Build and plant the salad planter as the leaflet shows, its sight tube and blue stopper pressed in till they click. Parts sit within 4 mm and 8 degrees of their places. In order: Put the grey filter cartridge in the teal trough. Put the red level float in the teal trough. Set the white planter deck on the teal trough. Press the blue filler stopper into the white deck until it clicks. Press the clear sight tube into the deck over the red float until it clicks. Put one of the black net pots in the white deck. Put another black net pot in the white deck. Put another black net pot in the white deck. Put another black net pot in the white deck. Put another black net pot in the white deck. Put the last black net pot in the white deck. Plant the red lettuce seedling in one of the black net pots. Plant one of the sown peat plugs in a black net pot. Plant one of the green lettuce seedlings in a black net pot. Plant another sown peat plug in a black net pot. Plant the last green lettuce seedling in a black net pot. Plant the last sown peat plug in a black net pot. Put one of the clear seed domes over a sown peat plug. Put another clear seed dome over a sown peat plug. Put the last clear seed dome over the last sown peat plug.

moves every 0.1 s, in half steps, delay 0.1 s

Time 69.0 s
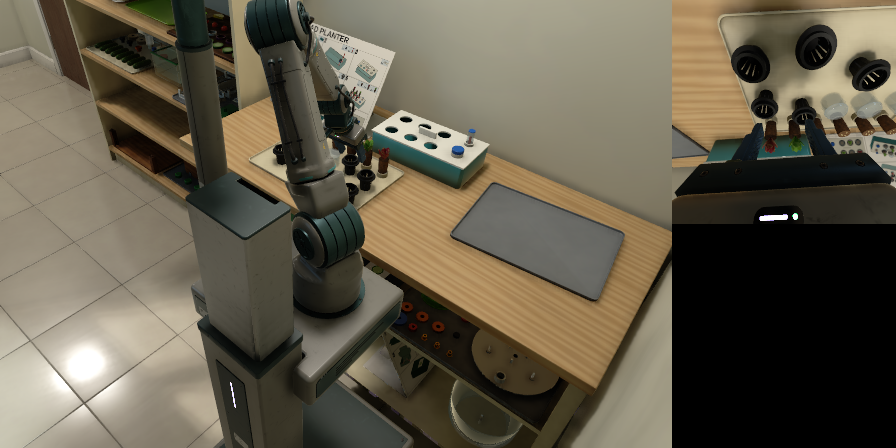C541 R518700551527589536421500561059e476583475

R417526472502500498500
R437522478
R466512489
R488506496500500500500
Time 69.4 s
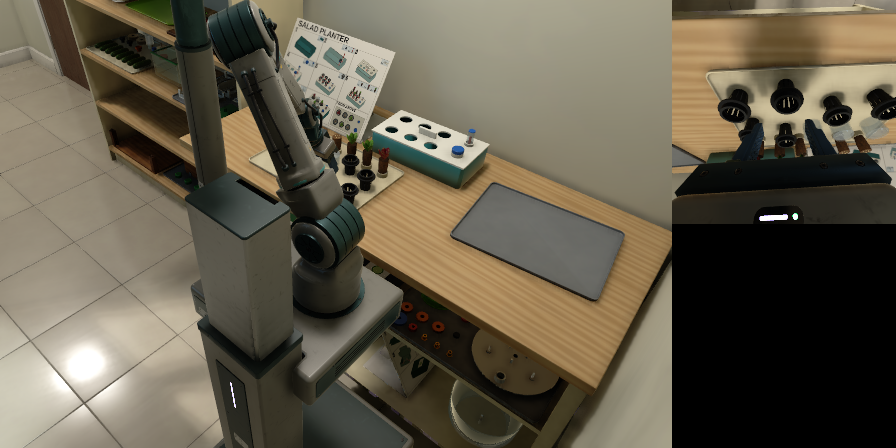C541 R500705545528588537421500561059e462587469

R500500500
hold
hold
R500518502
R502536506
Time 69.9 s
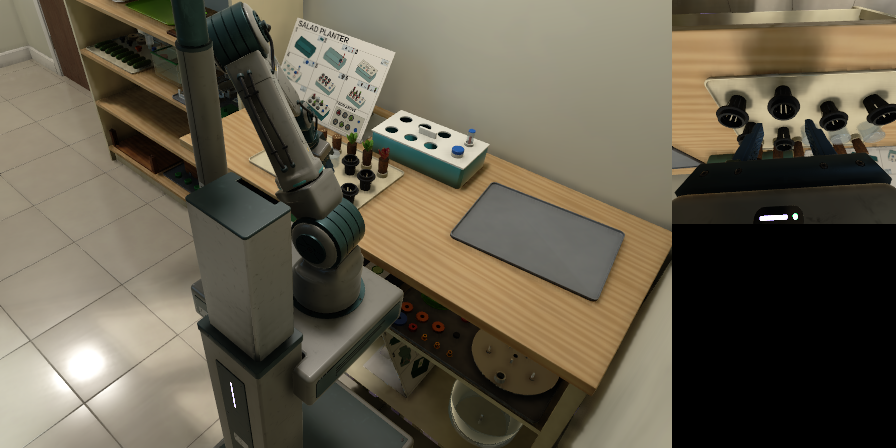C541 R499706544528588537421500561059e461587469

R502542506
R502532502
R500516498
hold
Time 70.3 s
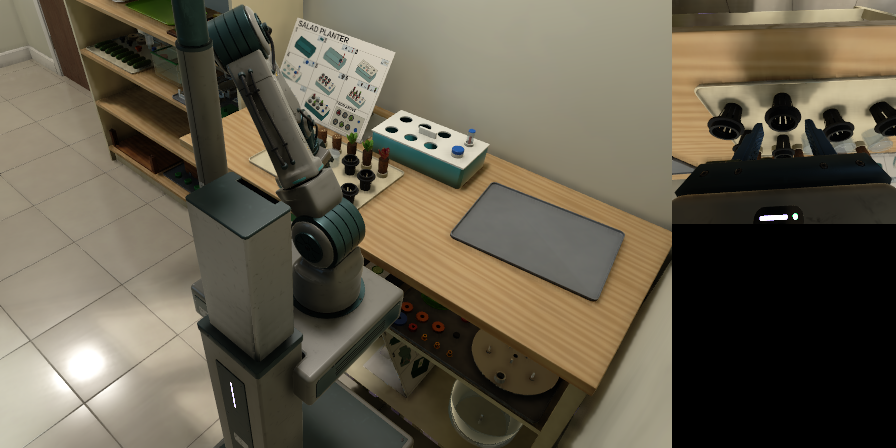C541 R499713545529588537421500561059e460590475

R500500500
R500500498500500500477
hold
hold
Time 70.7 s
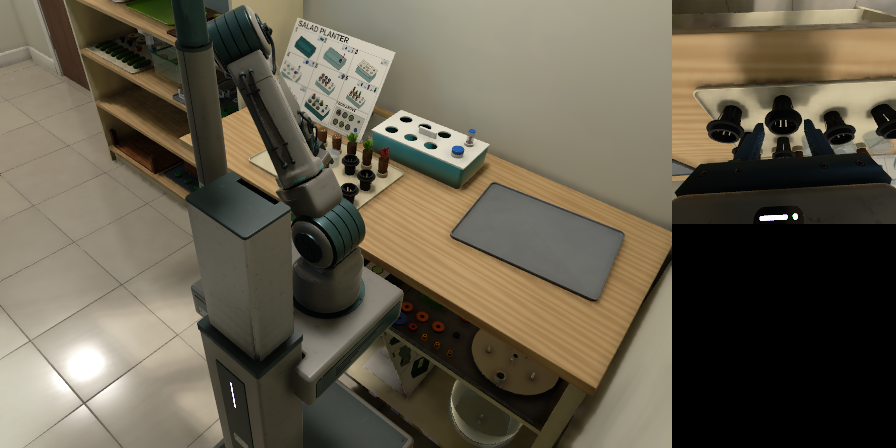C541 R499713545528588537421500561041e461591476

hold
R500500500500500500495
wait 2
R508472508500500502504
R515446518
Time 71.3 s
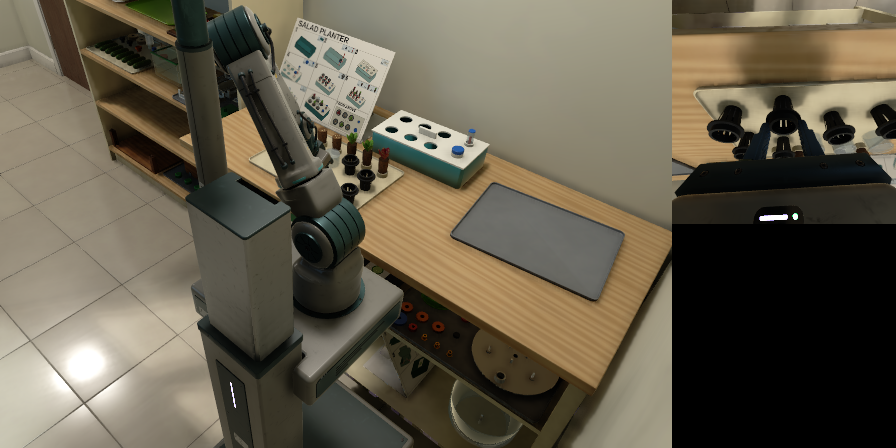C541 R499713545529588537421500561039e460591475

R537430539
R556434560500498500500
R570438576e545492523
R572440578500498500500e545496529
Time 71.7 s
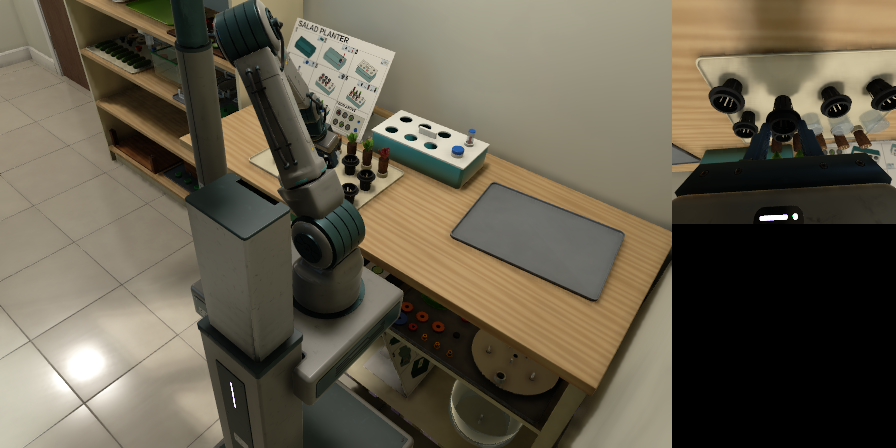C541 R505701552528588537420499561039e467586473

R570440576
R572442578502498498500
R576456580
R578472584500496500500
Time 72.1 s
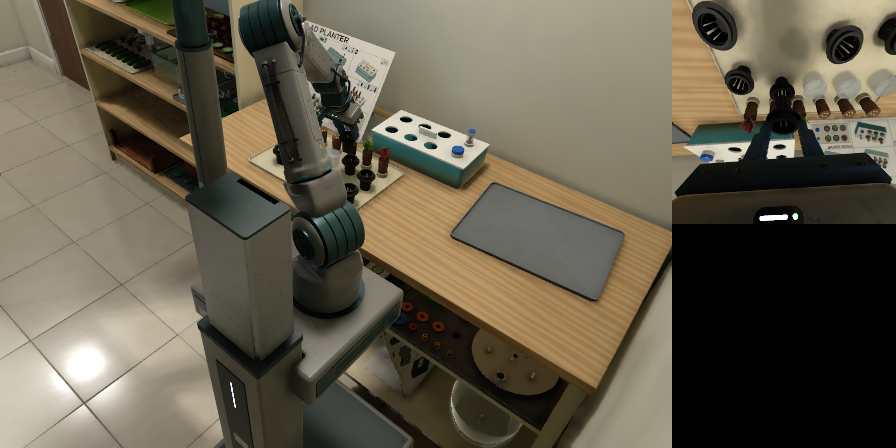C541 R520689568528588538420500560039e476586480

R579488588
R581498588
R581504588502498500500
R581508588502496500500
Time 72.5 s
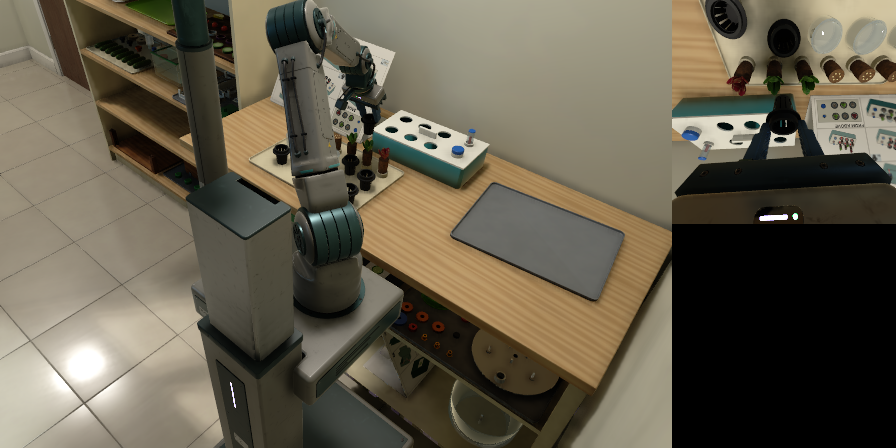C541 R534686583527589537419500558039e487592493

R581512588
R581512588502498500500e560572568
R579512588502498500500e562580566
R578512584e566586560
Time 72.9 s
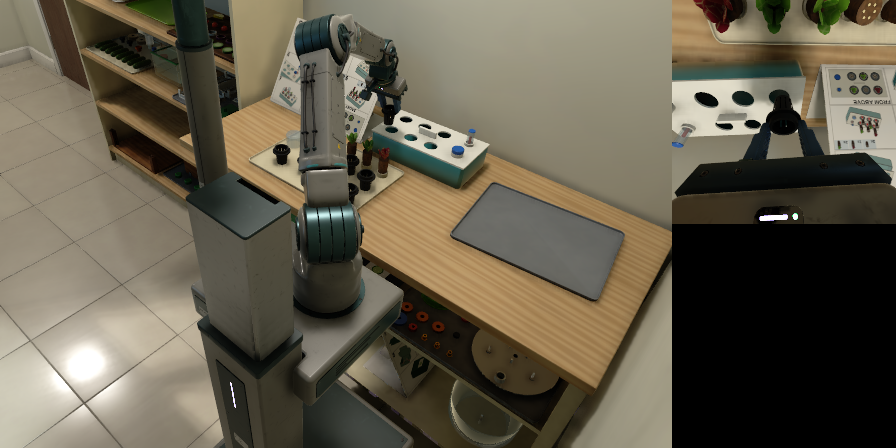C541 R552688602526589538418500557039e499604507

R566510572502498500500e563580548
R548508553
R525502531
hold
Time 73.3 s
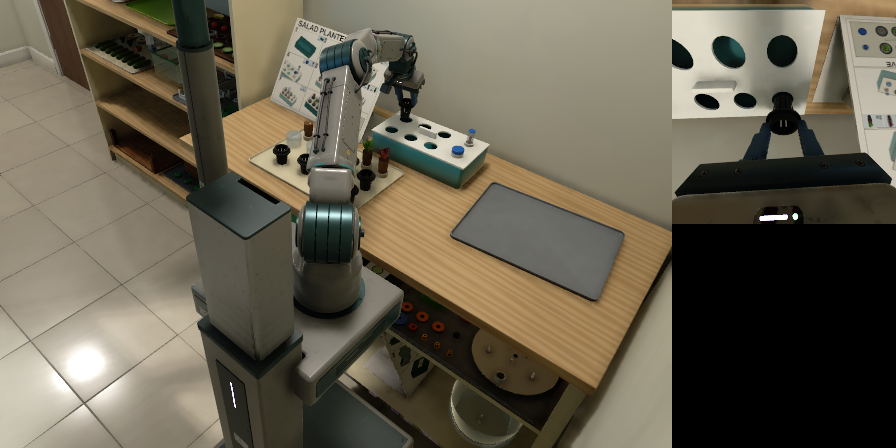C541 R566690617526589539417500556039e511620517

hold
hold
hold
R498512500
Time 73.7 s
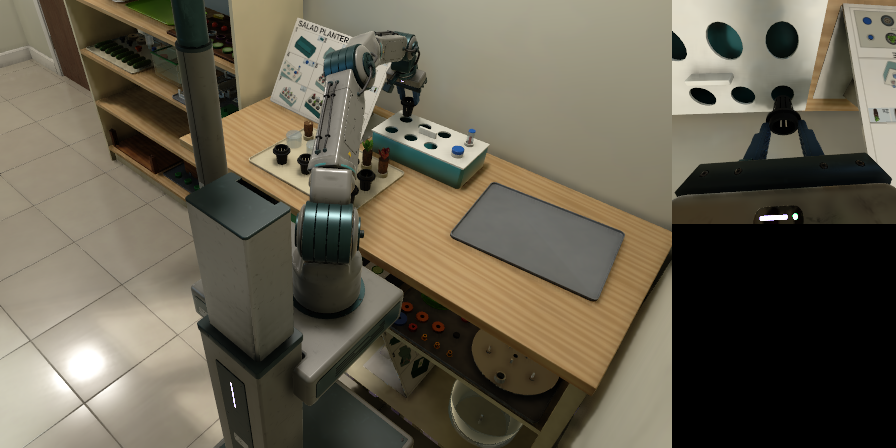C541 R567690618526588539417499556039e513622518

R498526500
R498542500
R500546500500500498500
R500548500
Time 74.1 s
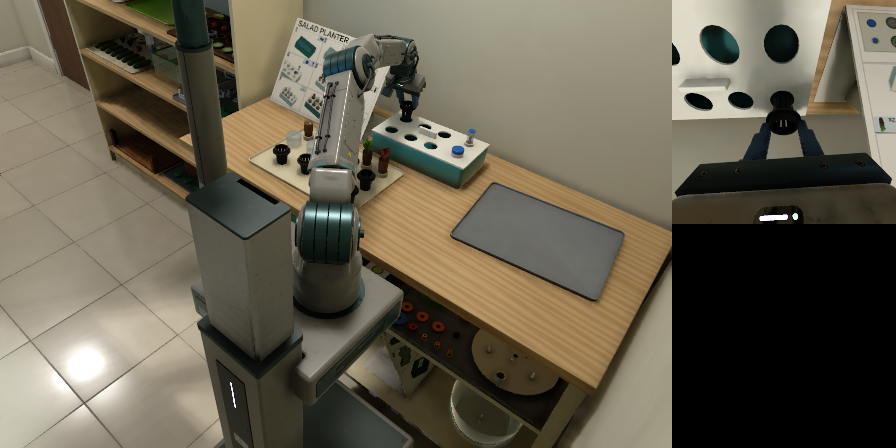C541 R567694618526588539417500556039e513624518

R498544500
R500536500
R500520500500500500511
R500506500
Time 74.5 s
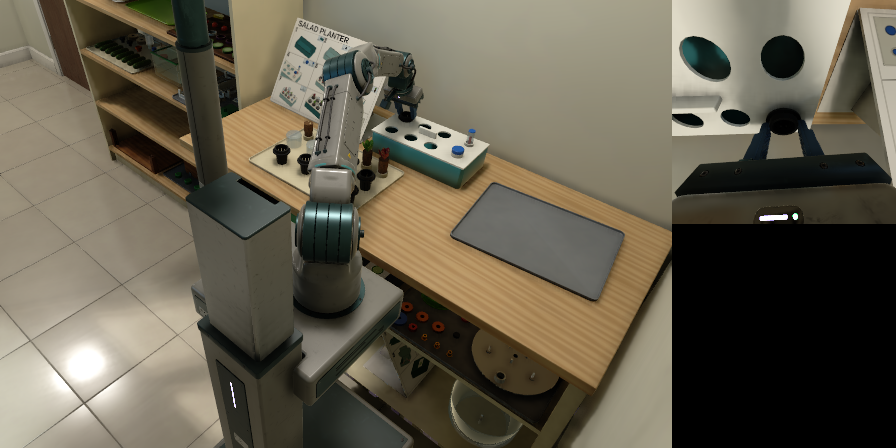C541 R567703618527588539417500556039e512627520

hold
hold
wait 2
R496476496
R486454492
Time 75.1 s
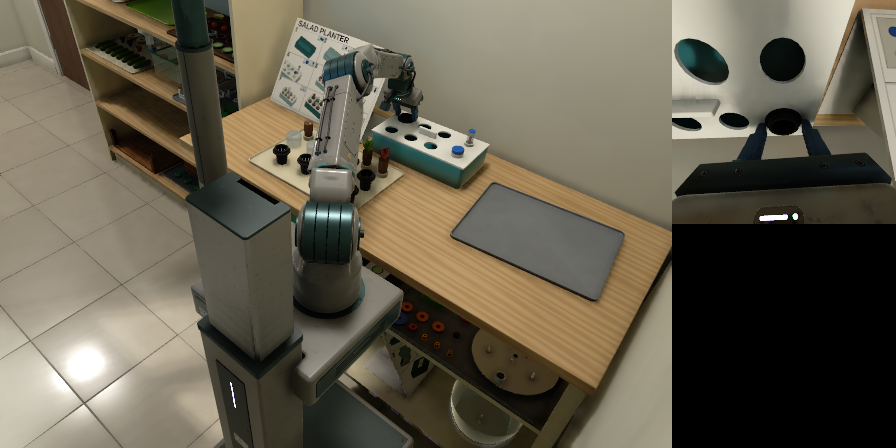C541 R567704618527588539417500556050e512627520

R461450475500498502500
R433470456498498502509
R414484445
R406490441496500502500
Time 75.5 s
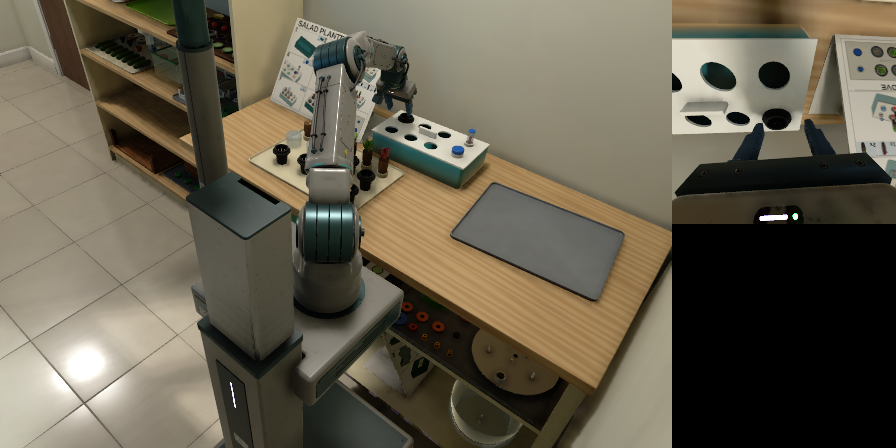C541 R557696612526588539417500555059e507618516

R404496441e427448462
R404498445494500502500
R399500449494498502500
R397502453494498504500
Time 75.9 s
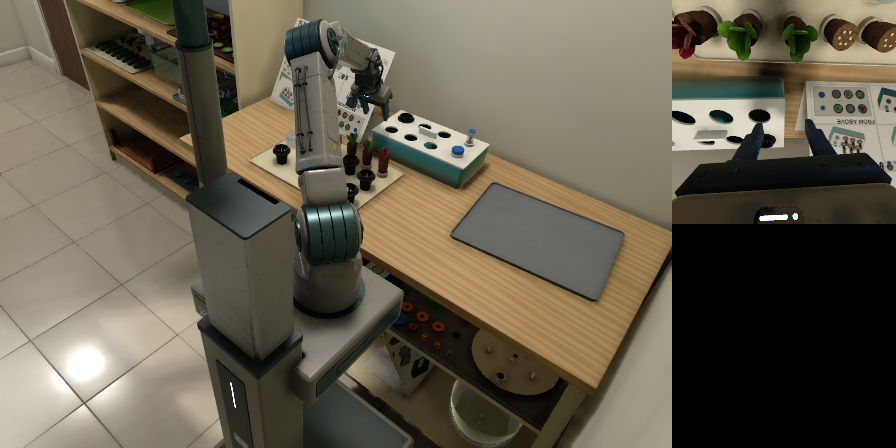C541 R538695601524590537416500555059e492606508

R397506457494500504500
R395506461494500504500
R393508465494498504500
R395508469
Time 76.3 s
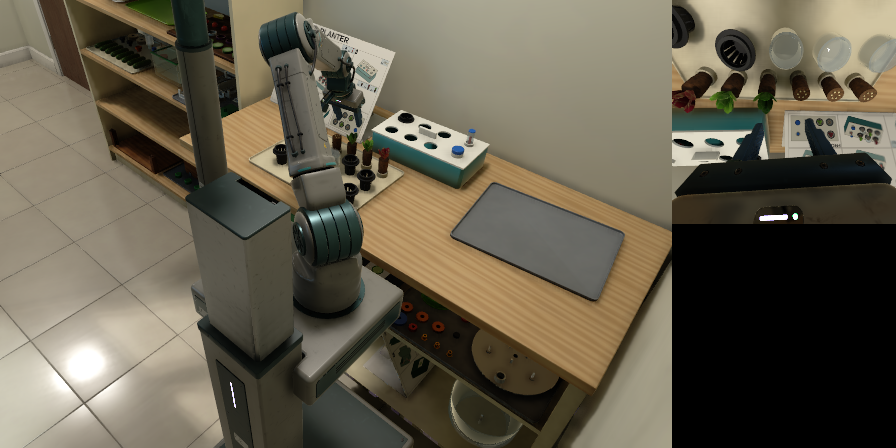C541 R517696593522592534416500554059e481601500

R395514473496498502500
R393520477496498502500
R393524479494500504500e438514482
R393524477
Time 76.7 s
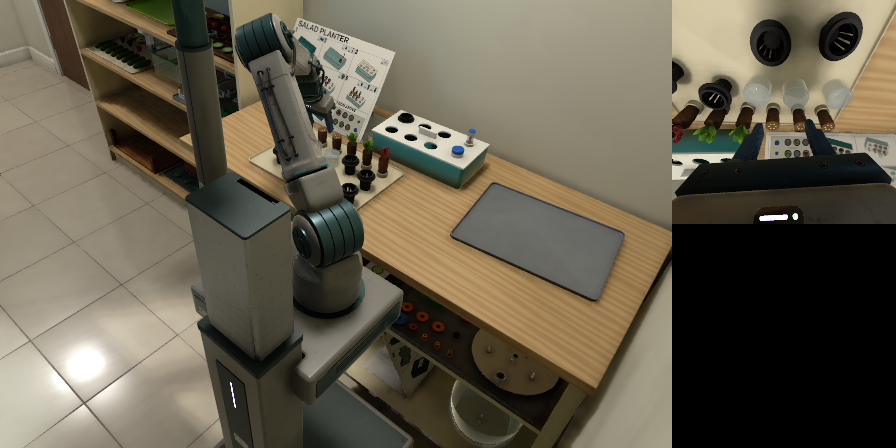C541 R498699588520592532415500553059e470600495

R395524475496498502500
R401526471
R421522476498498502500
R441516480
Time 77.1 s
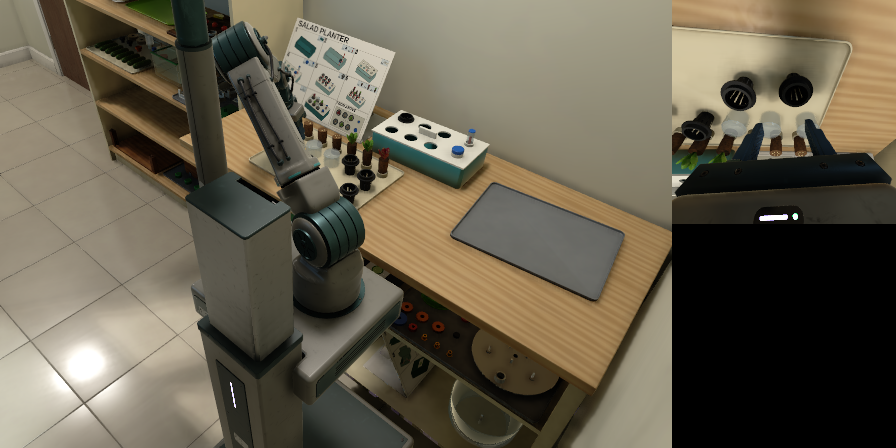C541 R475704583518594530415500552059e458603491

R468508489
hold
hold
hold
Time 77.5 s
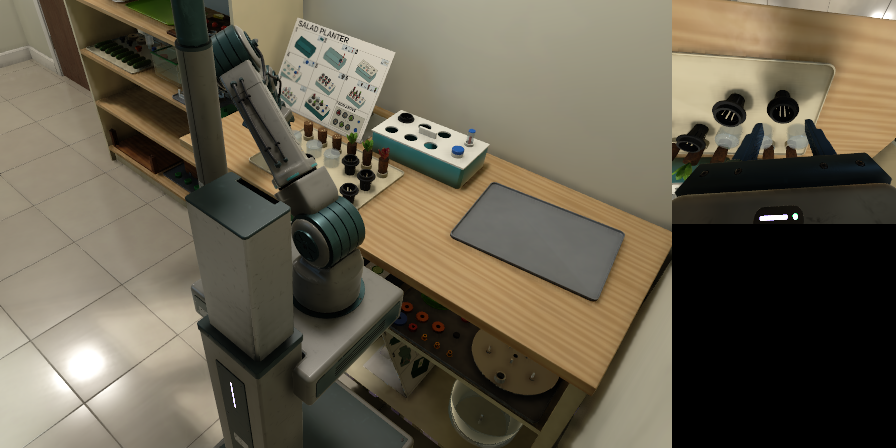C541 R469706581518594530415500552059e454604489

R500500500
R500504500
R500520500
R500536500
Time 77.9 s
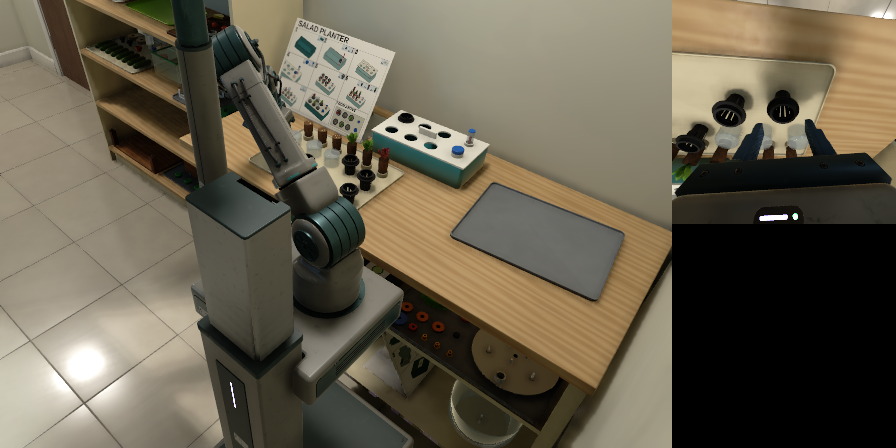C541 R469707581518594530415500552059e454604489

R500538500
R500528500
R500514500
R500506500
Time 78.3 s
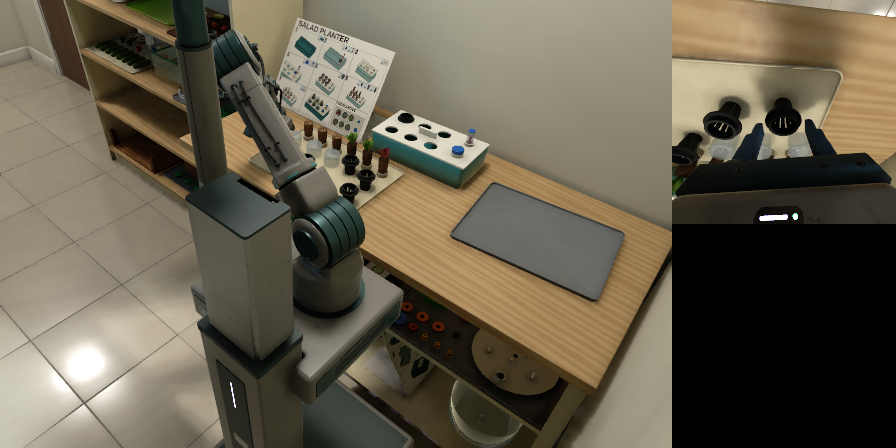C541 R469713581518594530415500552059e453607491

hold
R500500500500502502478
hold
R500498500500500500500
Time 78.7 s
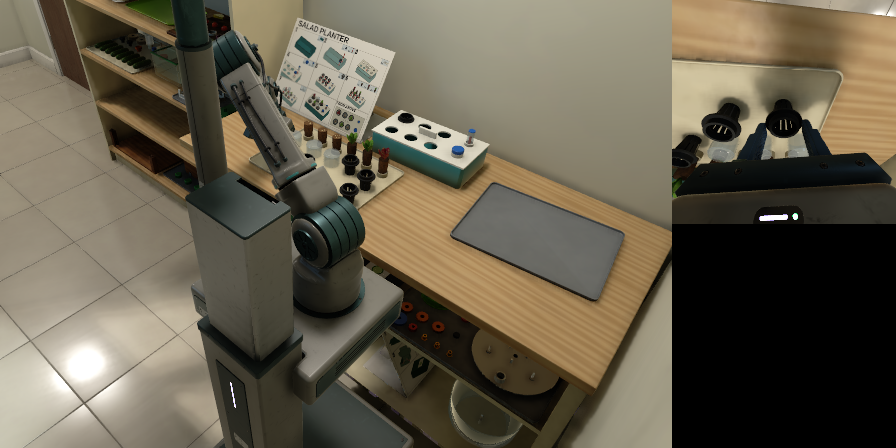C541 R469714581517594529415499553046e453608492

hold
hold
hold
R508474500500500500493
R520448503
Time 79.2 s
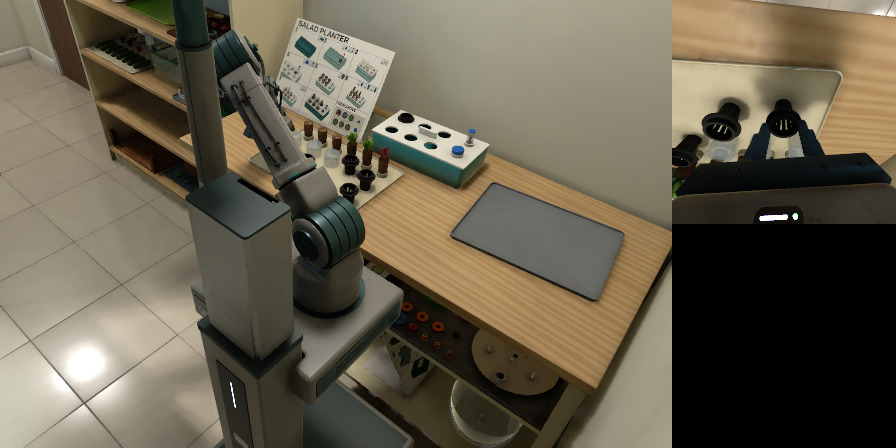C541 R469713581518594529415499552040e453608492

R548432511
R576438518
R593444523
R599448523
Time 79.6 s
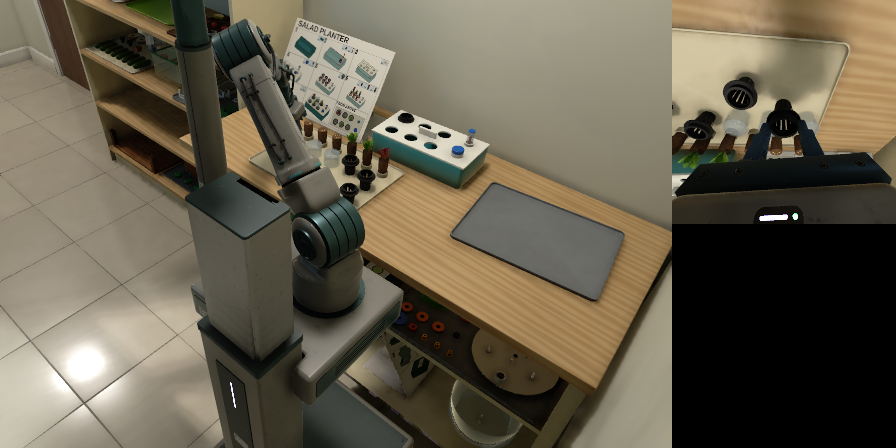C541 R479701584518594530415499552039e459602490

R599450523500498500500
R601454525e556488516
R601456525e554492516
R603460523e555496520
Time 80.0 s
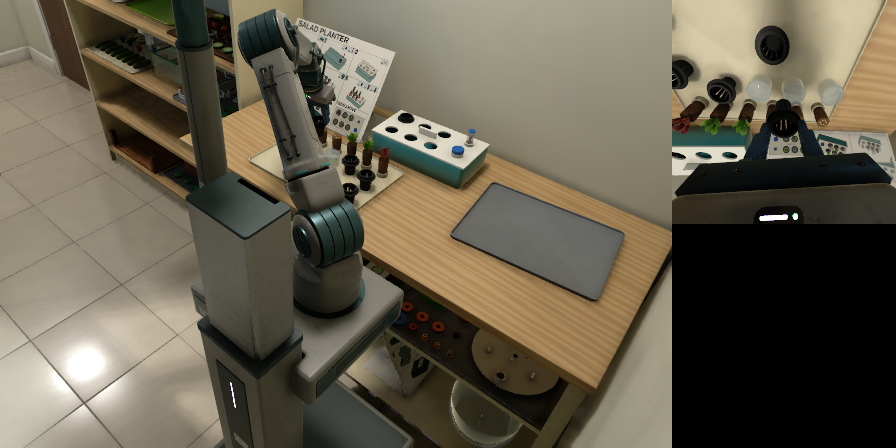C541 R500691588517594530414500552039e471597493

R605470525500498500500e559500524
R609482525e559506530
R609492525500498500500e561514532
R609496525e563518532
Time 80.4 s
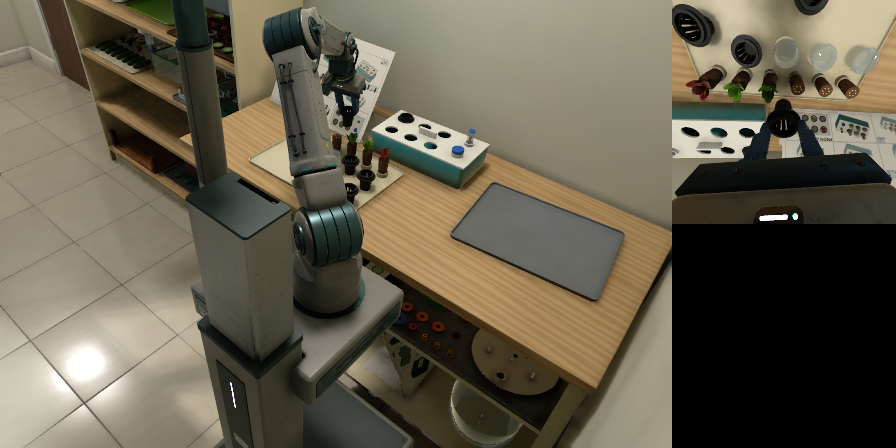C541 R521686593517594529414500551039e483598498

R609498525502498500500e565522534
R609496527
R611496527500498500500
R611496527500498500500
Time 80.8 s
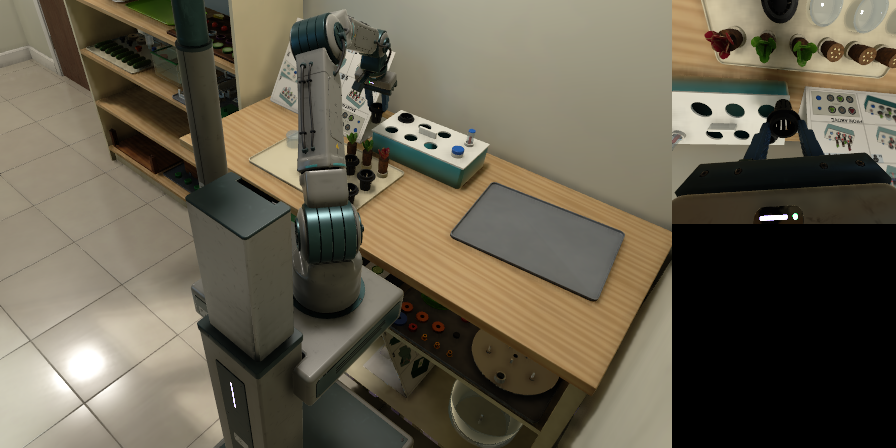C541 R543685598517594530413500550039e496602504

R611498525
R609498525
R607504525502498500500
R601512525
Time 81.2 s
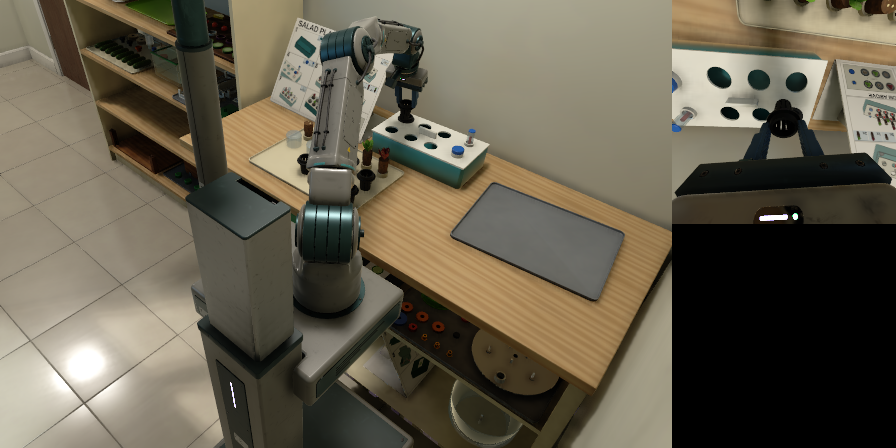C541 R565685603516594529413500549039e511610511

R582524518
R556530514
R526522507
hold
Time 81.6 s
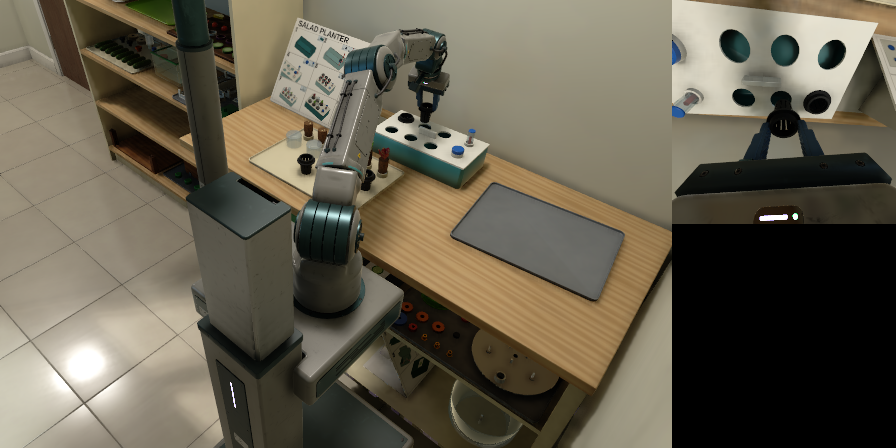C541 R580690607516594530412499548039e524620515

R500498500
hold
hold
R500514498498500500500
R498526498496500500500
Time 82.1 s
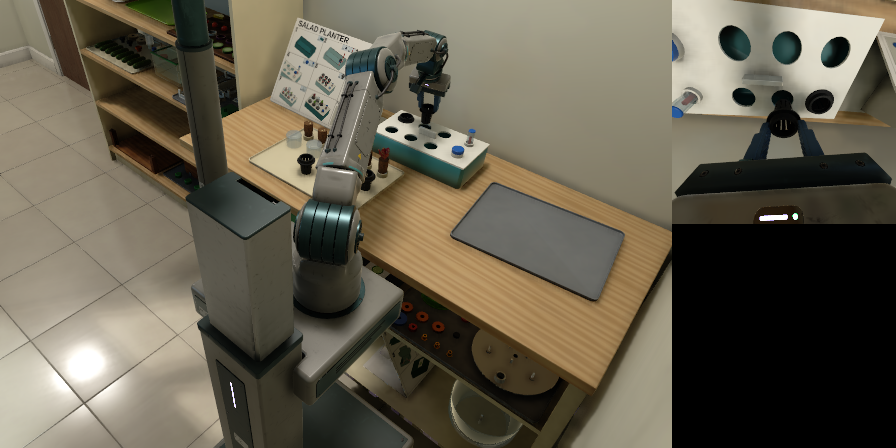C541 R580690607516594530413499548039e525622515

R498540500
R500546500
R500548498
R502546498
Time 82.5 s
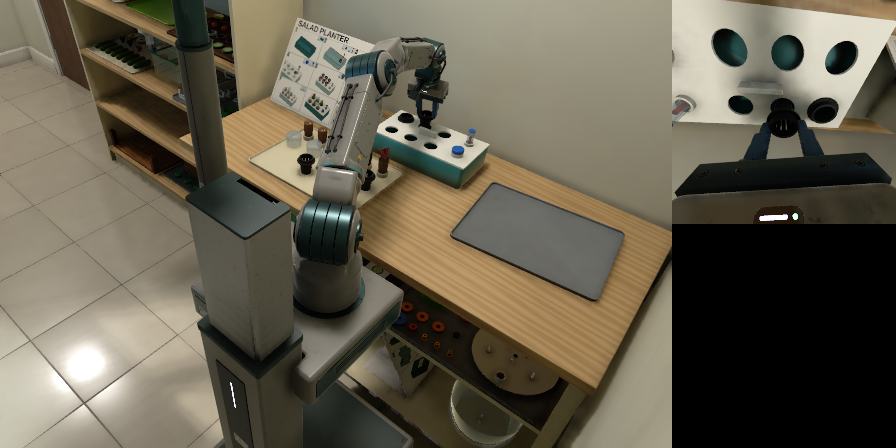C541 R580697607516594529412500548039e525625517

R500534500
R500522500500500500512
hold
hold
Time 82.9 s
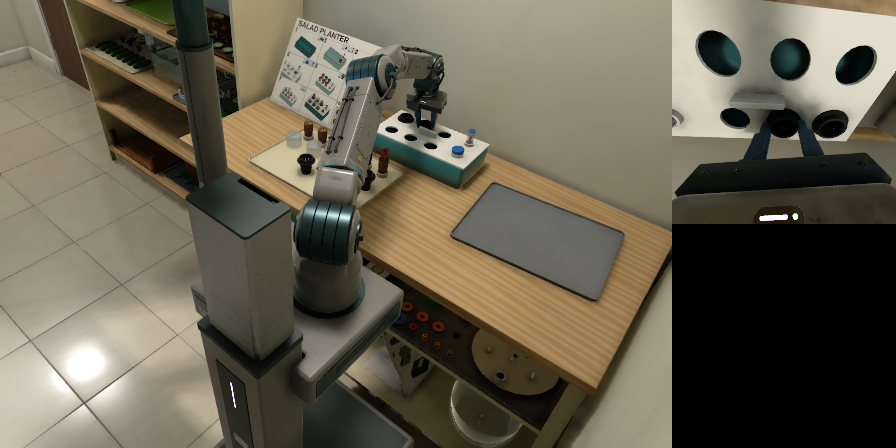C541 R580704607516594529413500548047e525627518

hold
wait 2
R494474498
R486450492500500500509e480468489
R459444473e457438479
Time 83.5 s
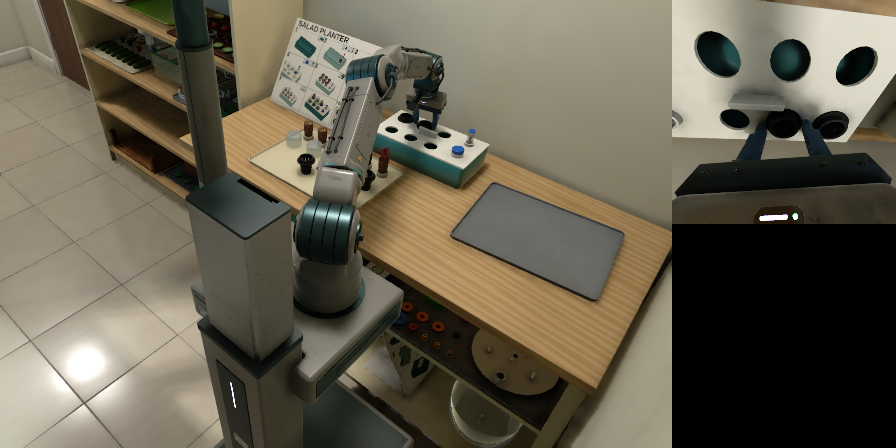C541 R580703607516594528413500548051e525626518

R429464452498500502500e437422468
R408482441498498502500e427416460
R404494437496498502500
R404504435
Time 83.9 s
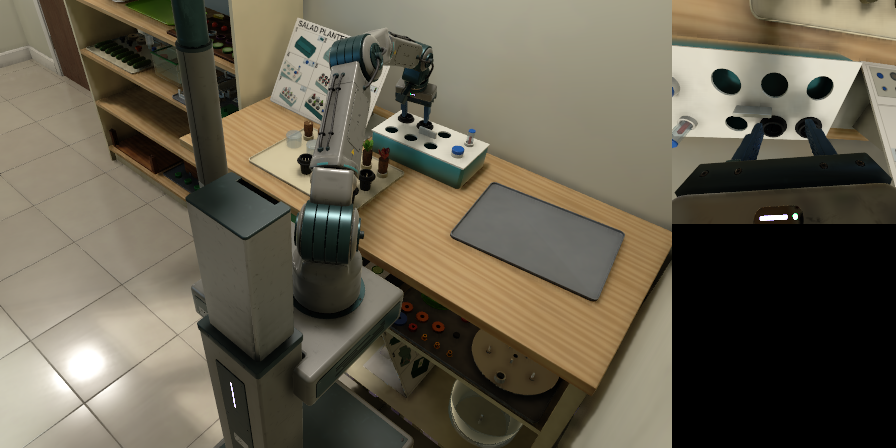C541 R570695601515595529412500548060e514612512

R402506437496498502500
R402504437
R402502437496498502500
R402504437
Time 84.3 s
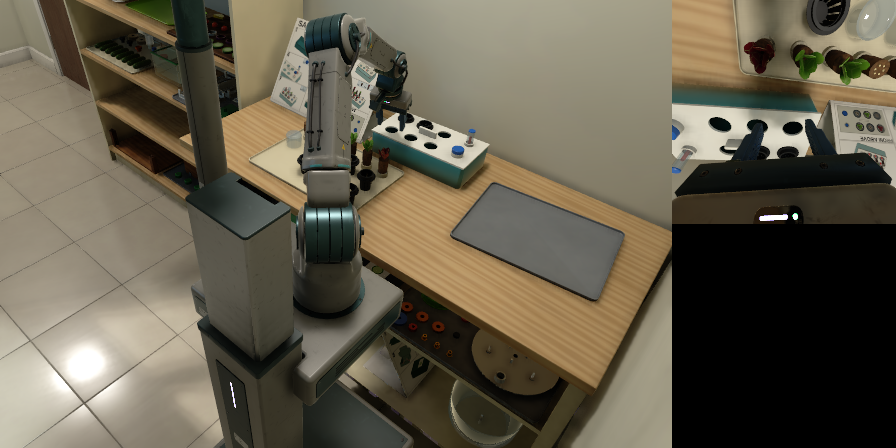C541 R548696587514595527412500547060e501599502

R404508437496500502500
R410520441496500502500e449474463
R421532448e455486475
R443544462
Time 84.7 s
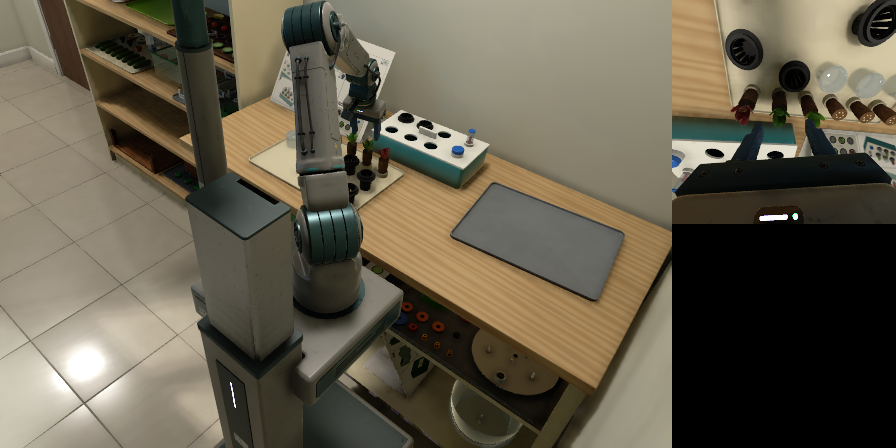C541 R529698574513596526411500547060e491592493

R467546477498498500500
R488532490
R496514498
hold
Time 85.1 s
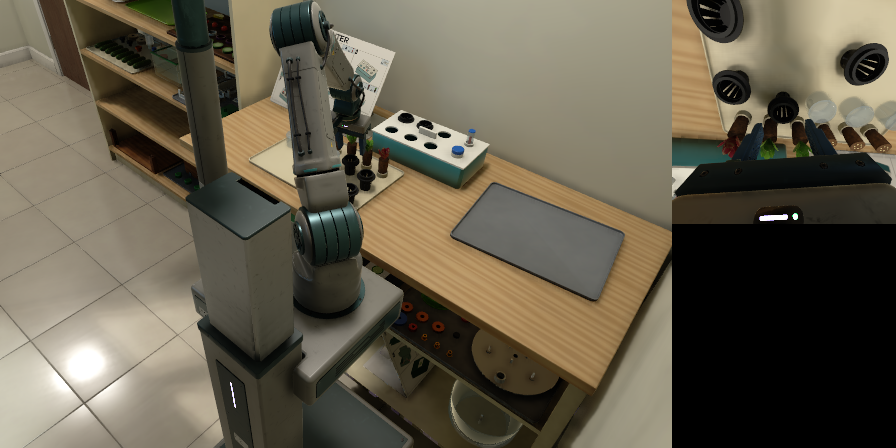C541 R521705569513596525411500546060e487592493

R500500500
hold
R500510500
R500528498
R502540498
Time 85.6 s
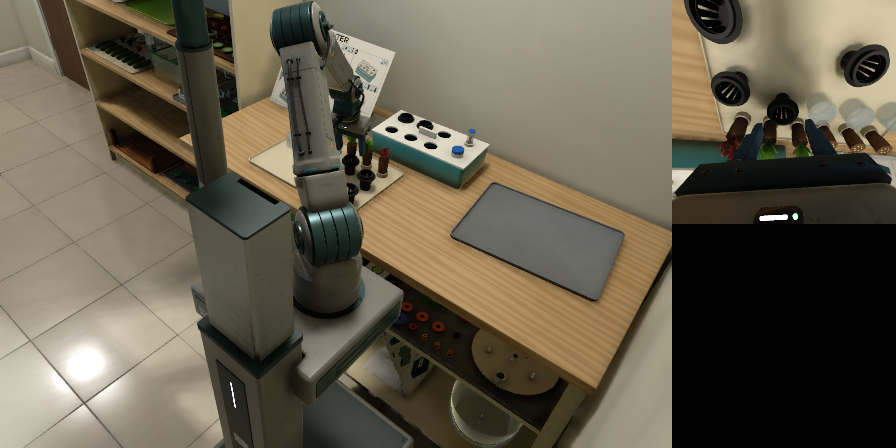C541 R520707569513596524411500546060e487593493

R500536498
R500522500
hold
hold
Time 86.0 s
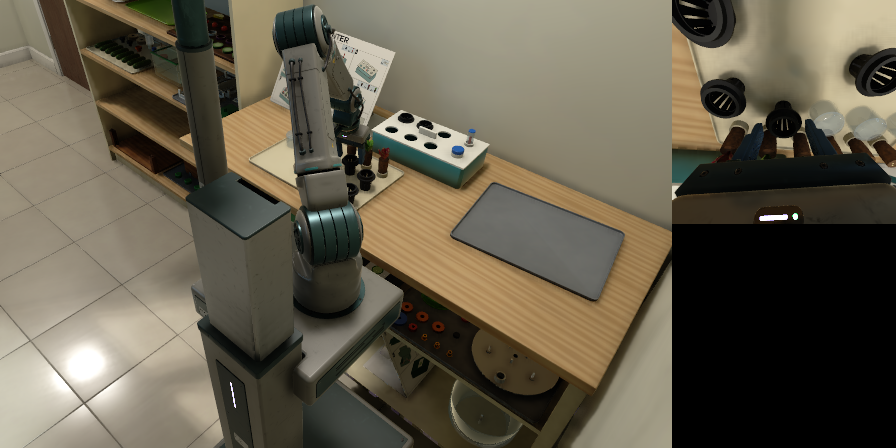C541 R520713569513596524411500546060e488595497

R500500500
R500500500500502502477
hold
R500500500500500500500
hold
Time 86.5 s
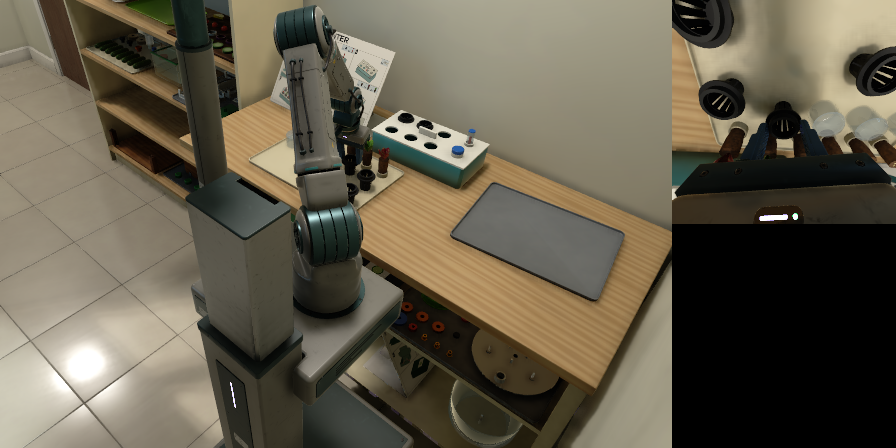C541 R521714569512596524411499546042e488596497

hold
R502500500500500500494
hold
hold
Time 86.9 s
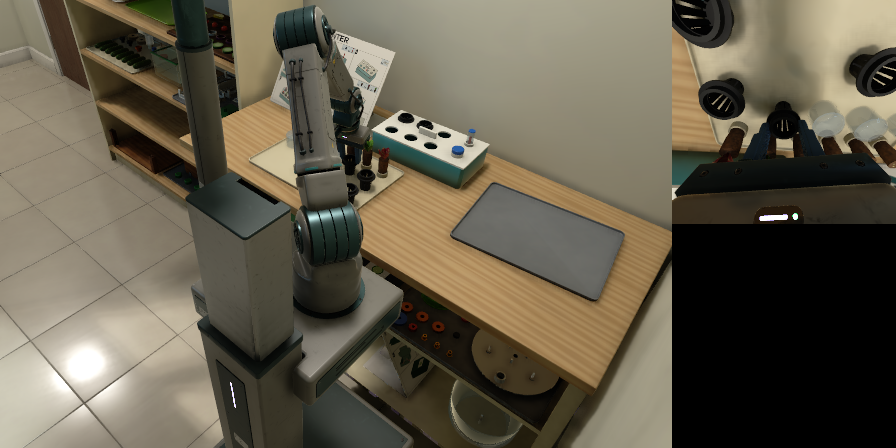C541 R520714569512596524411500546040e488596497

hold
R500470500500500500504
R502438500
R508406502
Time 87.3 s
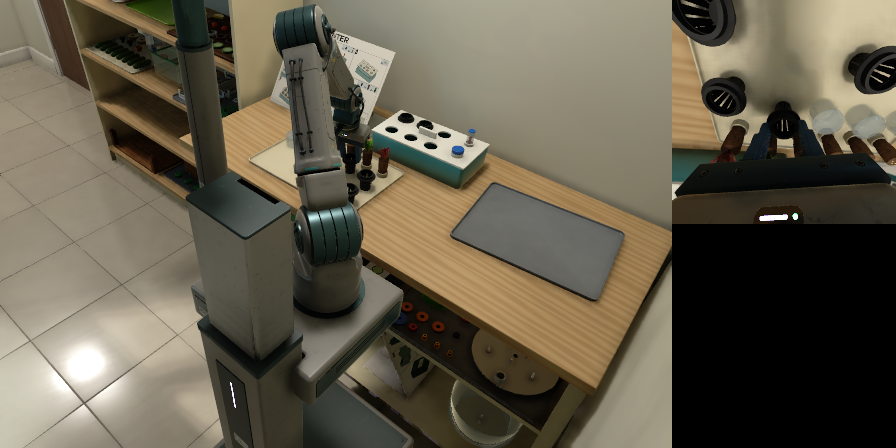C541 R521712569512596524411500546039e488595496

R518398505
R528400511
R538416513
R563446524500502500500e522500505
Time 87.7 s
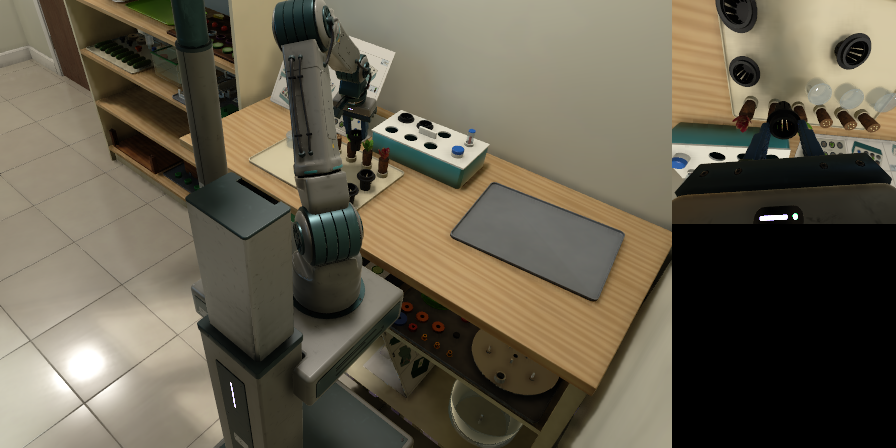C541 R524693570512596524411500546039e489588487

R589476535e535516531
R605494541e547528545
R609498541e555532548
R609496539502502500500
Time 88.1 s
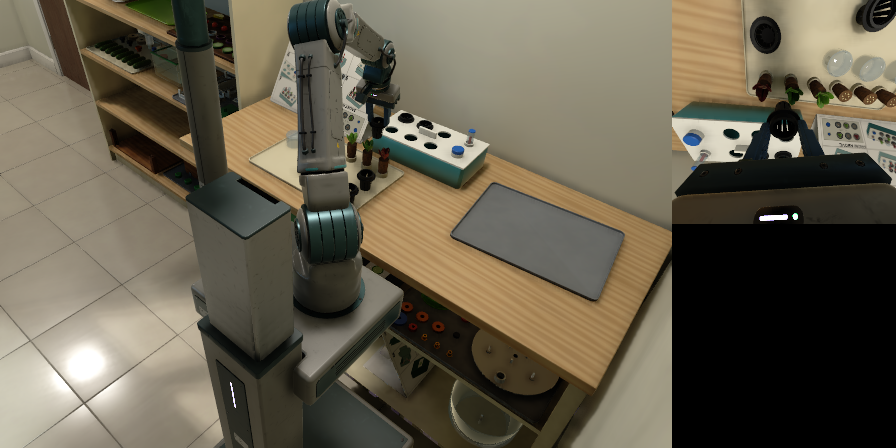C541 R542686577513596524412500547039e495590492

R607498539
R607498539
R607496539502502500500
R609496541
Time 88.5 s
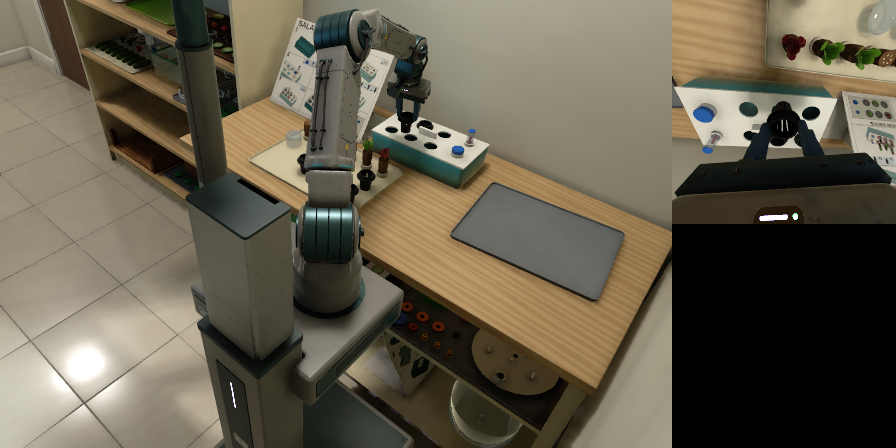C541 R564685585513596524412500548039e508598501

R607498541
R605504539500502500500
R599510537
R575524528
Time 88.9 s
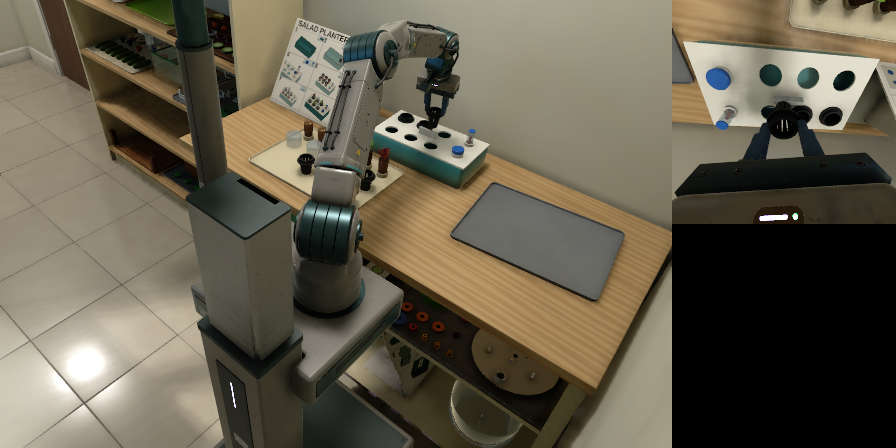C541 R585685592513596524413499549039e523610509

R548534517
R520526509
hold
hold
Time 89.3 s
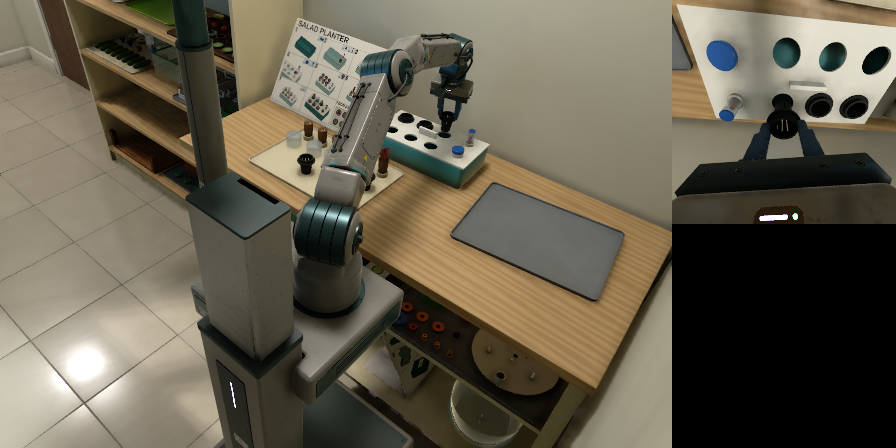C541 R594690596513596524413499549039e533621512

hold
hold
R500512500
R498526498
R498540498498500500500
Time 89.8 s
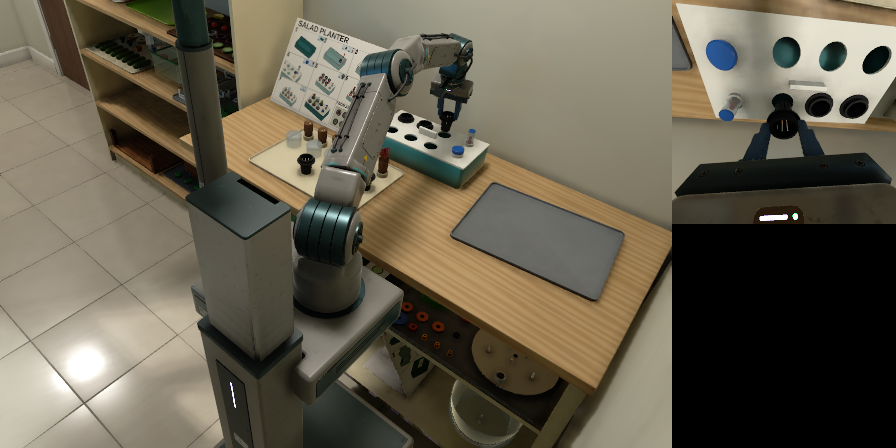C541 R594691596513596524413499549039e533621513

R500546500
R500550500e494522512
R502548500
R500532500
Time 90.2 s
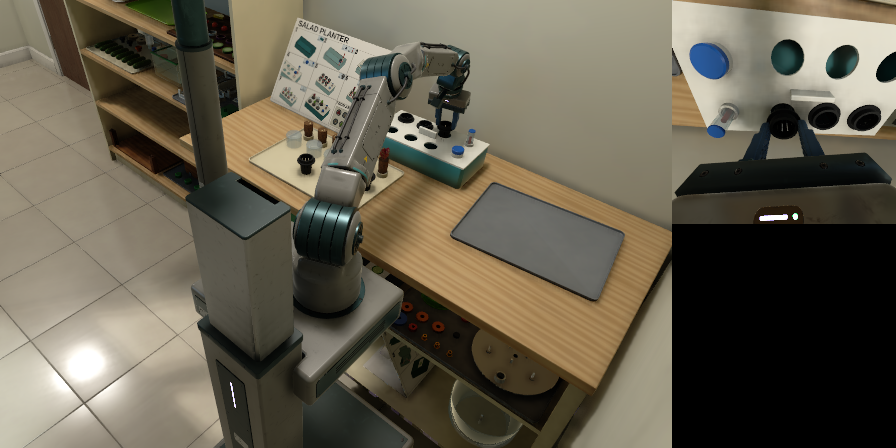C541 R594700596513596523413500549039e533625514

R500518500500500500511
R500506500
hold
hold
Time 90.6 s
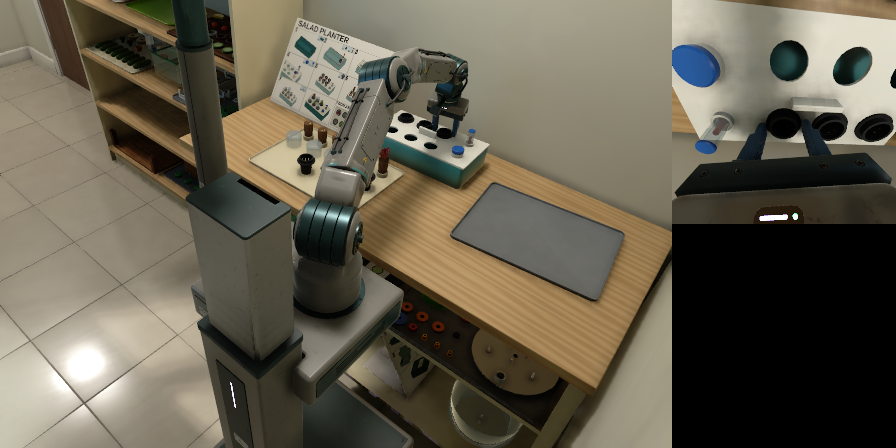C541 R593704596513596523413500549050e532627515

hold
R500500498
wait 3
R496472498
R488448490
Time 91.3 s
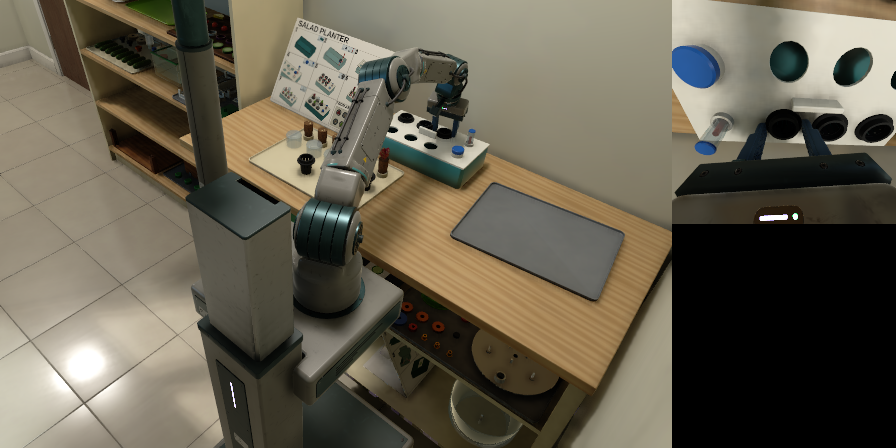C541 R593705596513596523413500549050e532627515

R465444469
R439466448496500502509
R418484434494500504500
R412496427492500504500
